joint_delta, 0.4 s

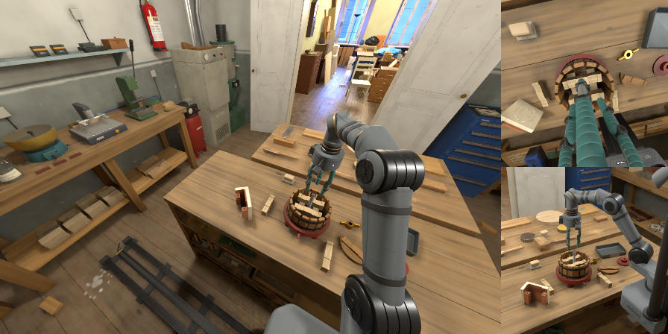R joints -1 -27 30 72 -28 93 -31, 581 196 217, 1 0 -100, 51 -86 0, 56. Torso joints 769. Base. Camera 14 210 761, 66 36 -66, 48 -88 0

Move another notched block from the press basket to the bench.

R531460531609574318581500
